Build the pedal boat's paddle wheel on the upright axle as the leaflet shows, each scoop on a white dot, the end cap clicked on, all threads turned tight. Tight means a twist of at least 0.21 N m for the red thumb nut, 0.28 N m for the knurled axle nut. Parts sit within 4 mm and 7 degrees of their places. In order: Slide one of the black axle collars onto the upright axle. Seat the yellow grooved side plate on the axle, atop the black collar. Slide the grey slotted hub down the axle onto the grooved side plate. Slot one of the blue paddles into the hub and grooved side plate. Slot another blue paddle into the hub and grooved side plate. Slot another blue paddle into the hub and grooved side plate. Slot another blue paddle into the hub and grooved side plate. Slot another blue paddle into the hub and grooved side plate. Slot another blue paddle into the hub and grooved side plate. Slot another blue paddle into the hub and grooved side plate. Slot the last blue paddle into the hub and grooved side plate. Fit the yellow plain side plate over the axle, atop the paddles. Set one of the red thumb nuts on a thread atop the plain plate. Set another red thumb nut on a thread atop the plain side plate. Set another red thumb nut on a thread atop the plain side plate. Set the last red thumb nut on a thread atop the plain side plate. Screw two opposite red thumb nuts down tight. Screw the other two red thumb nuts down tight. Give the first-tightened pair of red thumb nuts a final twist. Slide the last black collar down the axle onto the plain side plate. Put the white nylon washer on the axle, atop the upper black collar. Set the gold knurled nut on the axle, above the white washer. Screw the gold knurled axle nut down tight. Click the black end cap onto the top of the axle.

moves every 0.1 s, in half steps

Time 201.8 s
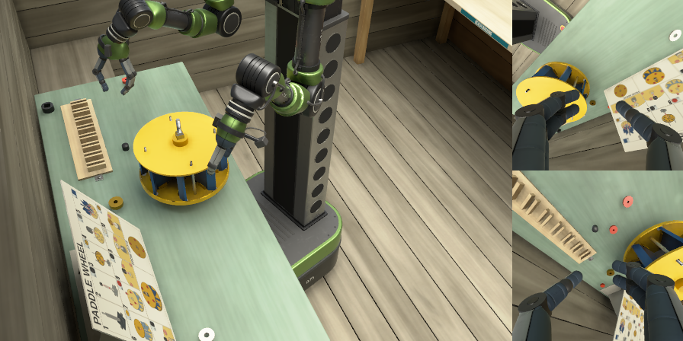C545 R393751580494594467598500483042t500470646i512529647m488529647e468736651 L474731484468594511466500406051t500535645i512466646m488467647e527736551

R501552502e500554500 L501552502e499554498
R501552502e500554500 L501552502e499554498
R501554502e500554500 L501552502e500554500
R501552502e500554500 L501552502e499554498
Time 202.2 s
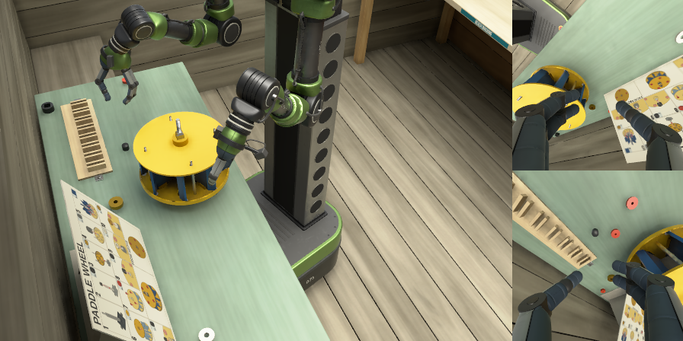C545 R393759580494594466598500483042t500470646i512529647m488529647e468744651 L474740484468594511466500406051t500535645i512466646m488467647e527745551

R501552502e500554500 L501552502e499554498
R501550502e500554500 L503552501e499554498
R501550502e500554500 L503550501e499554498
R501552502e500554500 L503552501e499554498
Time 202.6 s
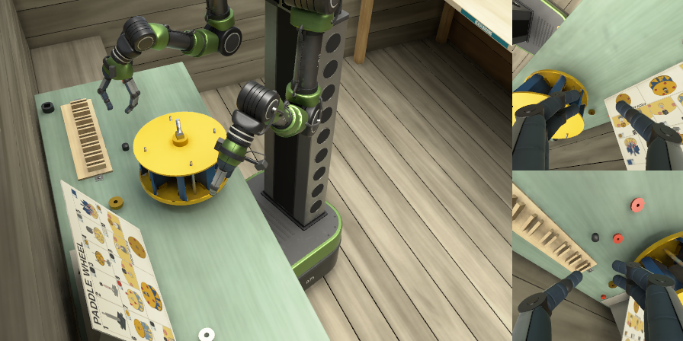C545 R393768580494594466598500483042t500470646i512529647m488529647e468753651 L474749484468594511466500406051t500535645i512466646m488467647e527754551

R503550501e499554498 L501548502e498554496
R503542501e496554495 L501542502e496554491
R501530502e496544495 L501530502e495542489
R501516502e496528497 Le497526493
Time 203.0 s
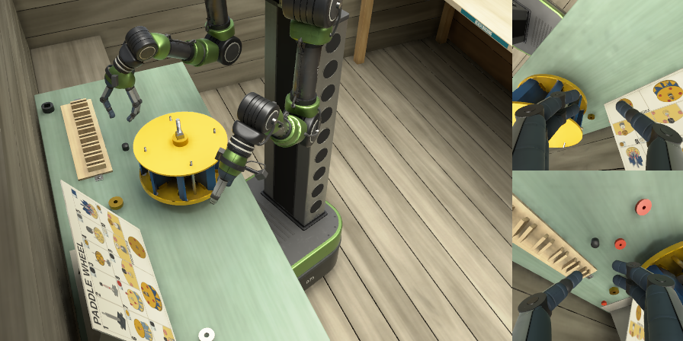C545 R393775580494594467598500483042t500470646i512529647m488529647e467762651 L474756484468594511466500406051t500535645i512466646m488467647e527762550

hold
hold
hold
R496508469504490498500
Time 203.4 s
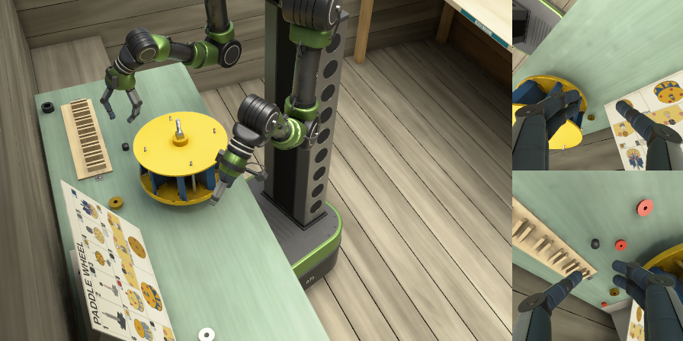C545 R393776580494594466598500483042t500470646i512529647m488529647e467764650 L474757484468594511466500406051t500535645i512466646m488467647e526764550

R488512433506482499500
R480518397511472499500
R479518380513468499500
R480518372513466500500
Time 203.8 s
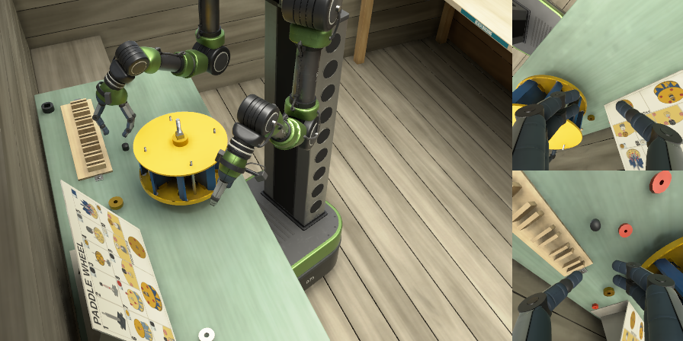C545 R390779563499596472600500498042t500470646i512529647m488529647e458764641 L474757484468594511466500406051t500535645i512466646m488467647e526764550

R481518370513466500500
R481518370514466502500
R479518371514466502500
R479518371512466503500
